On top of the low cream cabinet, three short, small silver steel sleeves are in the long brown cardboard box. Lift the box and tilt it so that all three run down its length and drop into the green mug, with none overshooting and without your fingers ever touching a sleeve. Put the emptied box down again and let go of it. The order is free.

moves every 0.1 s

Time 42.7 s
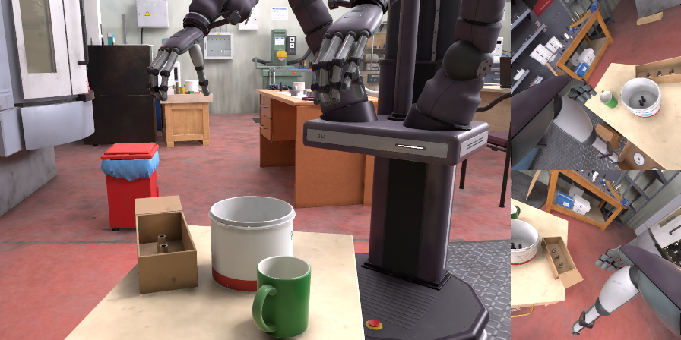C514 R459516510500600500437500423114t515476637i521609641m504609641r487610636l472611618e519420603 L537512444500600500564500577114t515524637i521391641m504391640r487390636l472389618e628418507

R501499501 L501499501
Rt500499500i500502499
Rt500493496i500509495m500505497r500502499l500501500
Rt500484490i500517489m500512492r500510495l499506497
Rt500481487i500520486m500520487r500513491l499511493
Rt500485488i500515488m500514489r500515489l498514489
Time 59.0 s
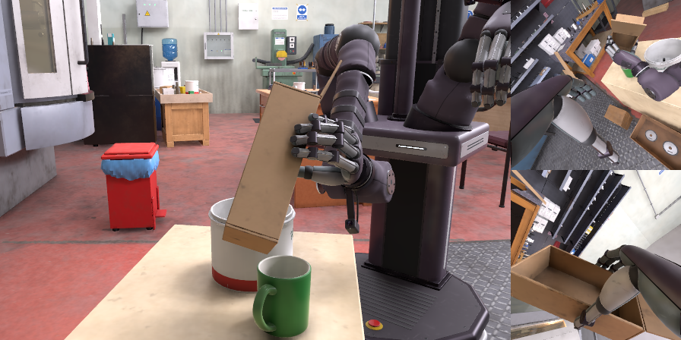C514 R509532408406484471534453418097t515482639i521595641m504594641r487594636l472604621e558490516 L595512432500600500564500577114t515524637i521391641m504391640r487390636l472389618e660417520

R470481504498500476500
R469483504498500476500
R469486504498500476500
R469490504498500476500
R470493503498500476500
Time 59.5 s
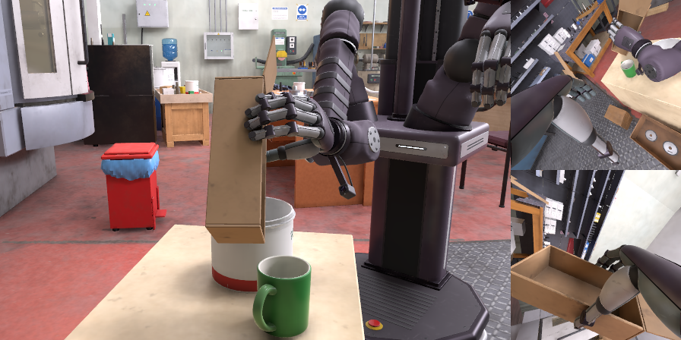C514 R497528409406515471516443420097t515482639i521595641m504594641r487594636l472604621e549475519 L595512432500600500564500577114t515524637i521391641m504391640r487390636l472389618e660417521

R471497503498500477500
R476498503498500481500
R482500503499500486500
Rt500524505m500490499r501495500
R495500502500500496500
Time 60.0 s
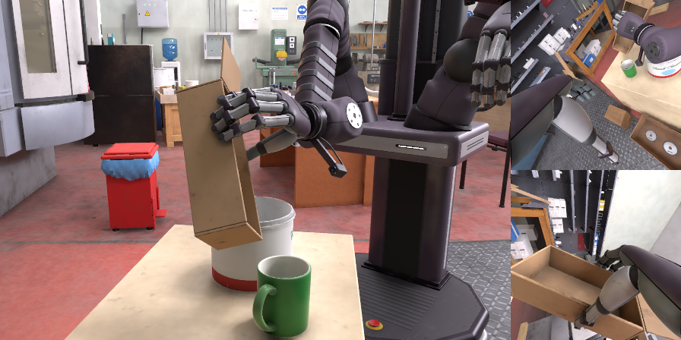C514 R489530410411534470503439421097t515482640i521595641m504594642r487594636l472604621e541468522 L595512432500600500564500577114t515524637i521391641m504391640r487390636l472389618e660417521

hold
hold
hold
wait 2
R491497501499501499500
R481496500499502497500
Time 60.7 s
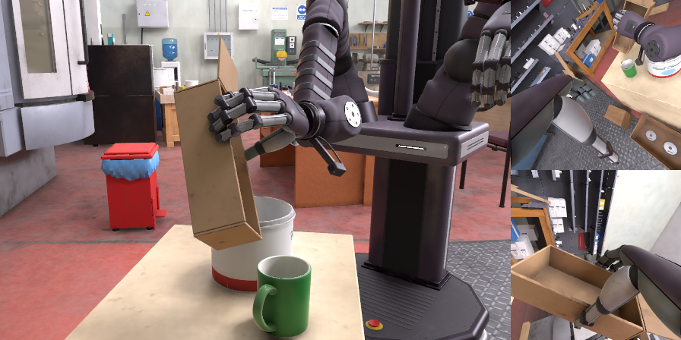C514 R488529410411535471502439421097t515482640i521595641m504594642r487595636l472604621e541468523 L595512432500600500564500577114t515524637i521391641m504391640r487390636l472389618e660417521

R468495501499504492500
R461495502499507487500
R460496505498509482500
R462498508497510479500
R464501512495510478500
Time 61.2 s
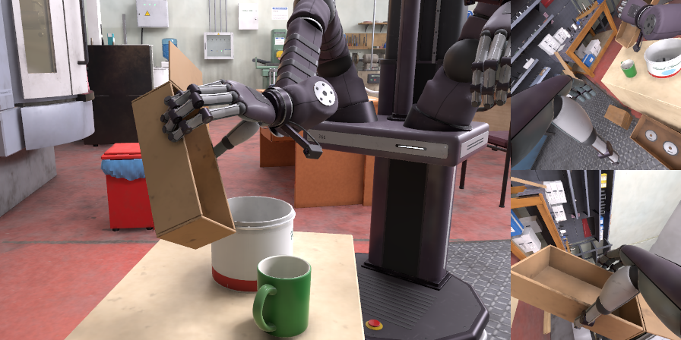C514 R473530411418552479481439423097t515482640i521595641m504594642r487595636l472604621e534468525 L595512432500600500564500577114t515524637i521391641m504391640r487390636l472389618e660417521

R465503515495511479500
R467506517494511479500
R469509520494511479500
R470511522493510479500
R472513525493510479500
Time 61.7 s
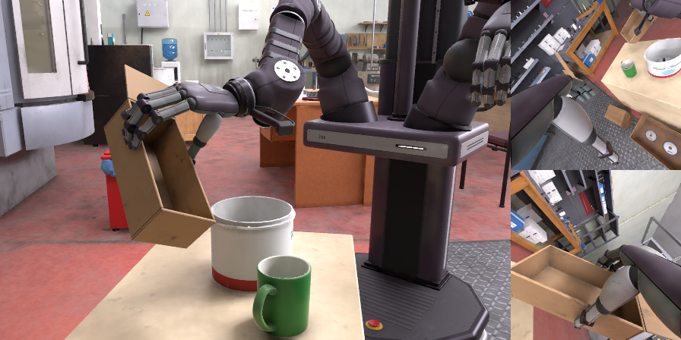C514 R461534419434573484453443433097t515482640i521595641m504594642r487595636l472604621e526466529 L595512432500600500564500577114t515524637i521391641m504391640r487390636l472389618e660417521

R473516527492510479500
R475517529492511479500
R478519531491511479500
R480521533490511480500
R482524535490510480500
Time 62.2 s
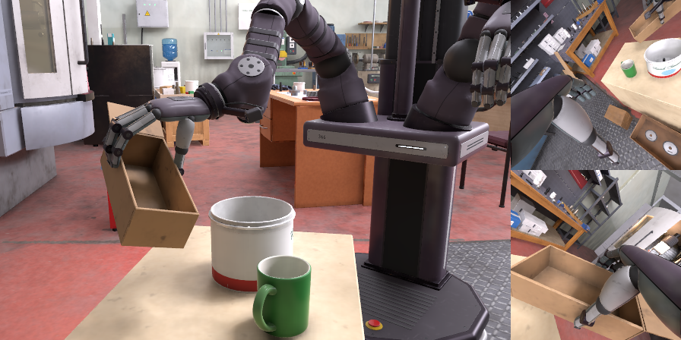C514 R453543430454587482429452449097t515482640i521595641m504594642r487595636l472604621e517463535 L595512432500600500564500577114t515524637i521391641m504391640r487390636l472389618e660417521

R484526537489510480500
R487528538489510480500
R490530539488511481500
R494533541488510482500
R497537543488510483500
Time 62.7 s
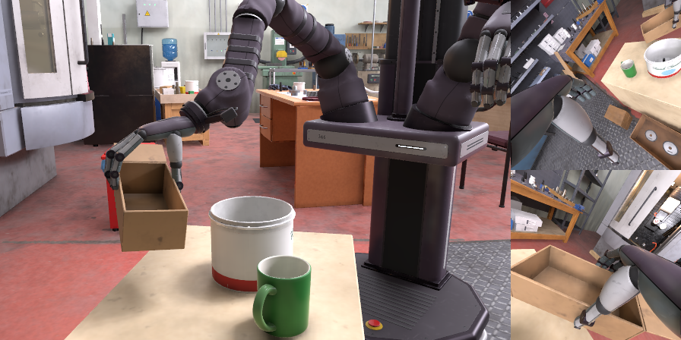C514 R450555445475593472412466467097t515482640i521595641m504594642r487595636l472604621e506460544 L595512432500600500564500577114t515524637i521391641m504391640r487390636l472389618e660417521

R500540543490508486500
R504543540492506489500
R506542530e473520517
R507539520e477525510
R506534510t501524505r499495501e481528506
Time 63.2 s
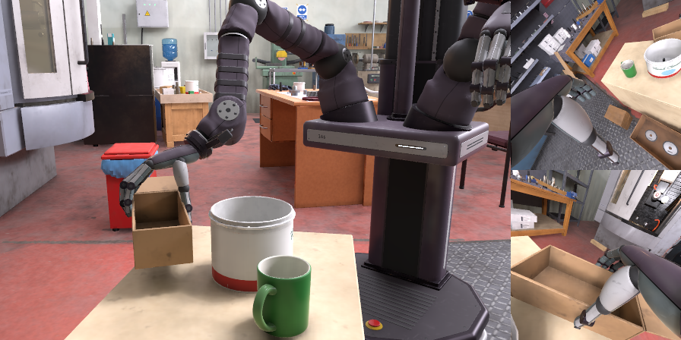C514 R452572457484593466406474476097t515482640i521595641m504594642r487595636l472604621e495465553 L595512432500600500564500577114t515524637i521391641m504391640r487390636l472389618e660417520

R504529505500500499500e484528504
R502523502e488524502
R502518502i500480499r500496500
R501514501
R501512501
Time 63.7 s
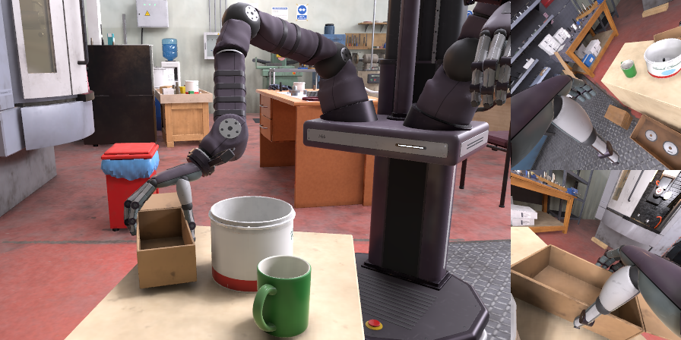C514 R453581458484593466406475476097t516483640i521595641m504594642r486594637l472604621e491474554 L595512432500600500564500577114t515524637i521391641m504391640r487390636l472389618e660416520

hold
R501504501
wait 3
Rt500518504i500485500m500492499r500497500
Rt500506502i500495500m500497500r500499500
Rt500499499i500501500m500501500r500501500l500501500
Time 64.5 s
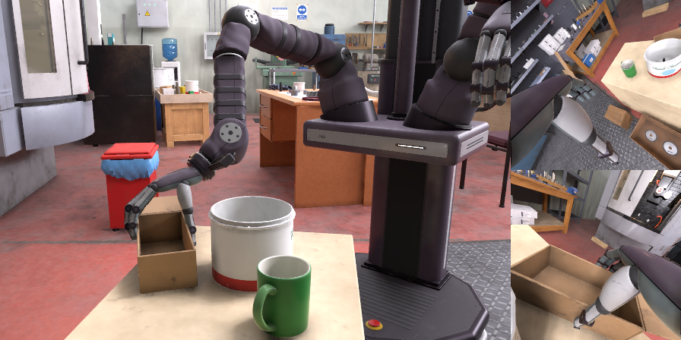C514 R453583458484593466406475476099t516481639i521596641m504595642r486595637l472604621e490476553 L595512432500600500564500577114t515524637i521391641m504391640r487390636l472389618e660416520

Rt500497498i500503500m500503500r500503500l500503499
Rt500495498i500504500m500505500r500505500l500504498
Rt502483491i500525492m500525493r500525493l499513492
Rt499478486m500527490r501521493l499513492
Rt498485490i500519492m500519491r501513494l498516489
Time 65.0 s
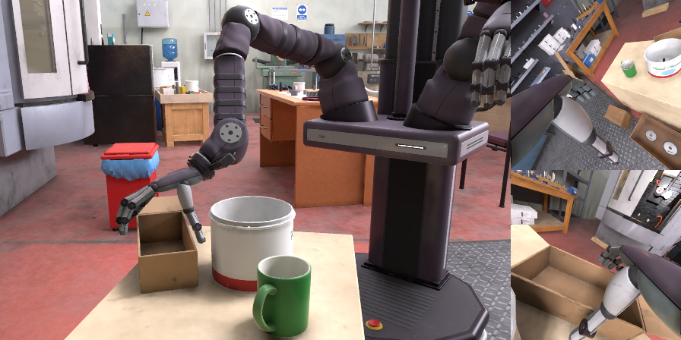C514 R453583458484593466406475476114t516461628i522620634m504621634r487618631l471616615e490476553 L595512432500600500564500577114t515524637i521391641m504391640r487390636l472389618e660416520

Rt498496498r501508495
Rt500502502
Rl500504497
Rl500504497
hold
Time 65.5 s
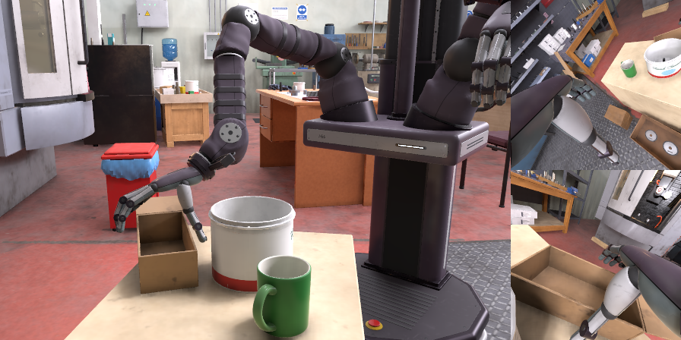C514 R453583458484593466406475476114t516462629i522624632m504624632r488624627l470624609e490476553 L595512432500600500564500577114t515524637i521391641m504391640r487390636l472389618e660416520

hold
Rt500499500
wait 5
R500498501
R500494501
R500488501
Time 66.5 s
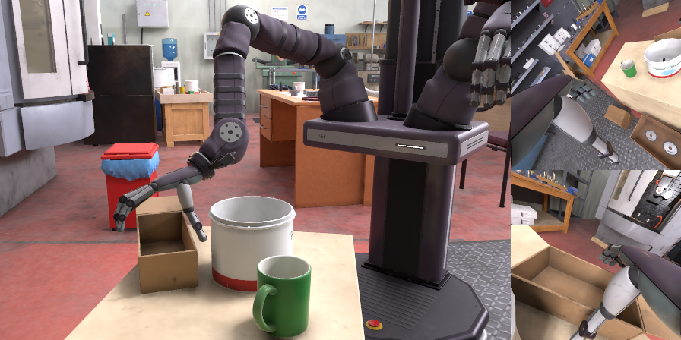C514 R453582458484593466406475476114t516461629i522624632m504624632r488624627l470625609e490475553 L595512432500600500564500577114t515524637i521391641m504391640r487390636l472389618e660416520

R501480502
R501472503
R502463506
R502454509
R504448515
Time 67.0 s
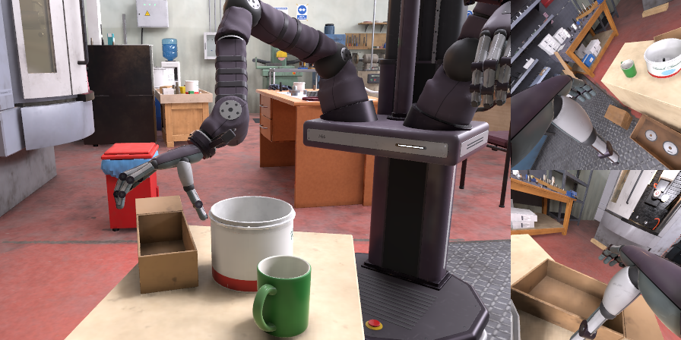C514 R454569460484593466406475476114t516461629i522624632m504624632r488624627l470625609e491466557 L595512432500600500564500577114t515524637i521391641m504391640r487390636l472389618e660416520

R506444521
R508447526e512453528
R508453529
R508462529
R508470528
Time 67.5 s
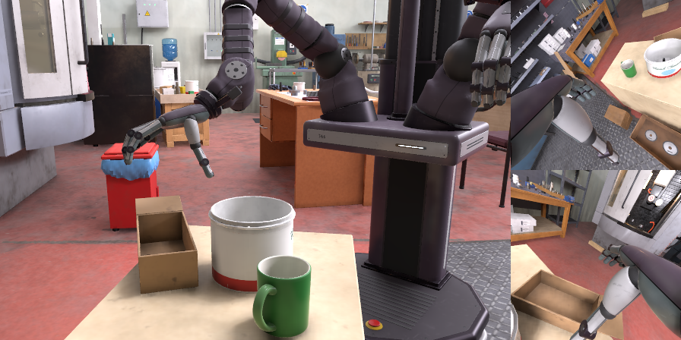C514 R457550470484592465406475476114t516461629i522624632m504624632r488624627l470625609e495449568 L595512432500600500564500577114t515524637i521391641m504391640r487390636l472389618e660417520

R507478523
R505484518
R503491511
R502495506
hold
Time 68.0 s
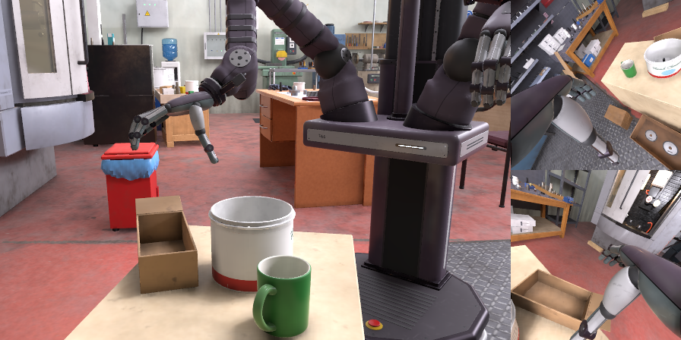C514 R458545475484593466406475476114t516461629i522624632m504624632r488624627l470625609e497443574 L595512432500600500564500577114t515524637i521391641m504391640r487390636l472389618e660417520

hold
hold
hold
hold
hold
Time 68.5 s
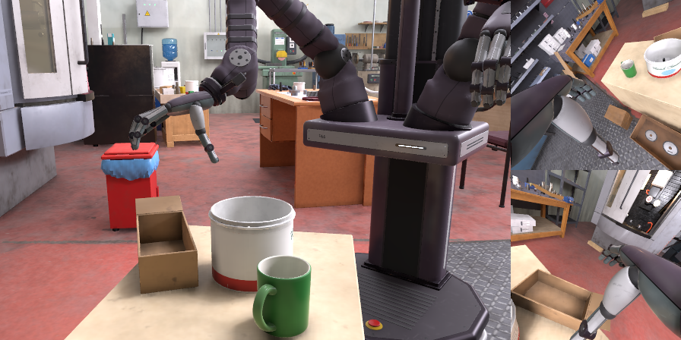C514 R458545475484593466406475476114t516461629i522624632m504624632r488624627l470625609e498442574 L595512432500600500564500577114t515524637i521391641m504391640r487390636l472389618e660417520

hold
hold
hold
hold
hold
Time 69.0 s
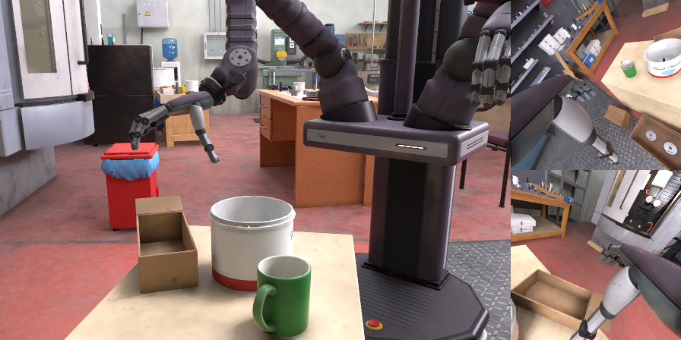C514 R458545475484593466406475476114t516461629i522624632m504624632r488624627l470625609e498442574 L595512432500600500564500577114t515524637i521391641m504391640r487390636l472389618e660417520

done
